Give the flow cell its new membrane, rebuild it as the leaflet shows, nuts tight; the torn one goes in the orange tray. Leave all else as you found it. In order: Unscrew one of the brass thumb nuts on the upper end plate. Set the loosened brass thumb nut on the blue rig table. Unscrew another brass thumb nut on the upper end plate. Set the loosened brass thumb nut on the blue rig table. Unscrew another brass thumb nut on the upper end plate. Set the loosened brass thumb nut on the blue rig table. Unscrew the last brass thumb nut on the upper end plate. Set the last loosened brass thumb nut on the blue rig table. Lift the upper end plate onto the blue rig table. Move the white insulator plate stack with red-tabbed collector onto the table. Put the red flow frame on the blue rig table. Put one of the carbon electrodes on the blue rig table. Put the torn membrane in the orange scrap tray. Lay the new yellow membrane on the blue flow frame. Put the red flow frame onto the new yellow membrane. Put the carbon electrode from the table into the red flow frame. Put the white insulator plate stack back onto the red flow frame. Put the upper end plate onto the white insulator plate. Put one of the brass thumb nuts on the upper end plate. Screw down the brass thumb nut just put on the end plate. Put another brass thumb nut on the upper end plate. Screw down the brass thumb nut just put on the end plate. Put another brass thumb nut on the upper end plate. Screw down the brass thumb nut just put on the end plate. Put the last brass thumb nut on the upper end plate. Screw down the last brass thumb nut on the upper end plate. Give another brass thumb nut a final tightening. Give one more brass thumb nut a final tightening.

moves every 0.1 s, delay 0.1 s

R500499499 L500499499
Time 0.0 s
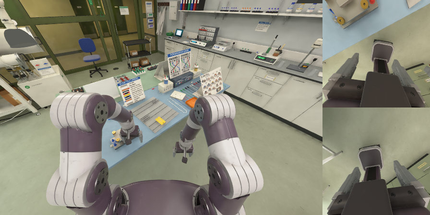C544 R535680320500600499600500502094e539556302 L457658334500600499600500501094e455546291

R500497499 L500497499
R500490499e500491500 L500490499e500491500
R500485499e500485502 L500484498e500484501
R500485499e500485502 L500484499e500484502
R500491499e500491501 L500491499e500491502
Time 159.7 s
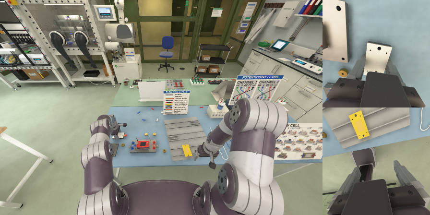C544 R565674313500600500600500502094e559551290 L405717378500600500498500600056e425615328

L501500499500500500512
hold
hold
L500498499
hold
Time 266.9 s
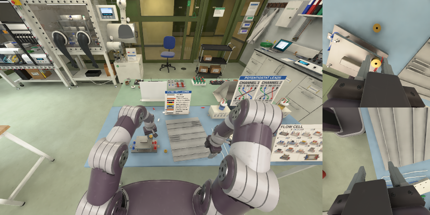C544 R578678324500600500498500600065e566557296 L480698364500600500589500546033e469586322

L499500499500442500500
L499500499500443500500
L500499499501442500500
L500499498501442500500
L499499498500443499500
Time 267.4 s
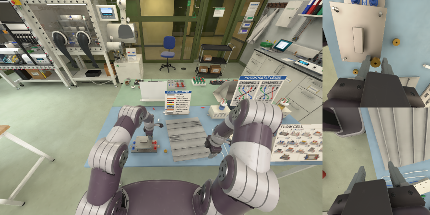C544 R578678324500600500498500600065e566557296 L480698364500600500497500600033e469586322

L499499499500443499500
L499499500500446500500
L499499500500467500500
L500499499501489500500
hold
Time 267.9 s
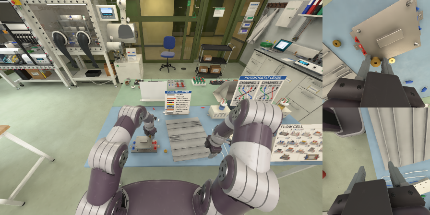C544 R578678324500600500498500600065e566557296 L480698364500600500417500556033e469586322

L499499499500500500500
L499499499
L499499499500504500487
L500499499500523500500
L500499499500544500500
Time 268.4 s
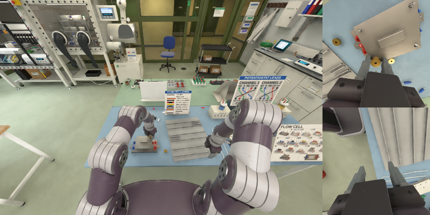C544 R578678324500600500498500600065e566557296 L480698364500600500418500557031e469585322

L499499500500553500500
L499499500500553500500
L499499500501554500494
L499499500501555500500
L499499500500553500500
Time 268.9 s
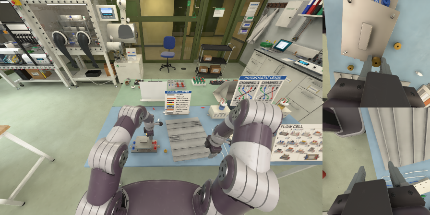C544 R578678325500600500498500600065e566557297 L480698364500600500498500600025e469586322

L499499500500553501500
L499499500501554501500
L499499500501554500500
L499499500500554500500
L499499500500553500500
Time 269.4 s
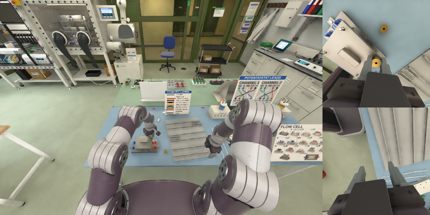C544 R578678325500600500498500600065e566557297 L480698364500600500585500553024e469586322

L499499500500553500500
L499499500501550500500
L499499500501531500500
hold
hold
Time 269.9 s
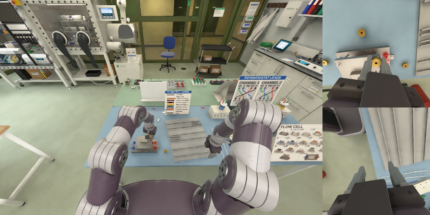C544 R578678325500600500498500600065e566557297 L480698364500600500595500468024e469586322

hold
L499499500500500500511
hold
hold
hold
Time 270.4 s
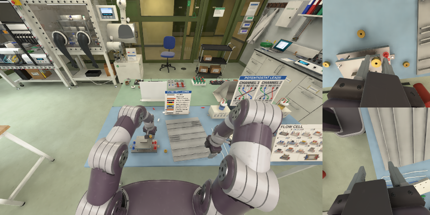C544 R578678324500600500498500600065e566557296 L480698364500600500594499466035e469586322

hold
hold
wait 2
L499489499500498501500
L497480499501496501500
L487478497501495500500
